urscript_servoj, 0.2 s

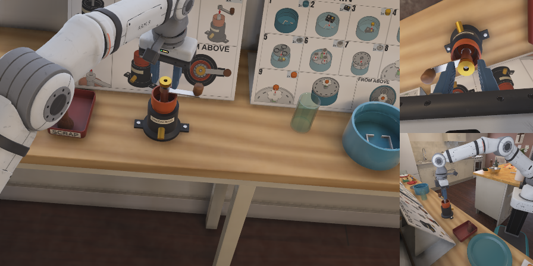R joints 50 52 53 0 75 165, 510 -544 163, 0 0 -100, 58 81 0, 35. Torso joints 537. Camera -305 -253 1055, 57 -28 -78, -31 -94 11
servoj([0.8797, 0.9029, 0.9306, -0.0011, 1.3032, 2.8819])
rq_move(174)
set_torso([0.537])

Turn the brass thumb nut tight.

servoj([0.8813, 0.8983, 0.9420, 0.0003, 1.2960, 2.6181])
rq_move(162)
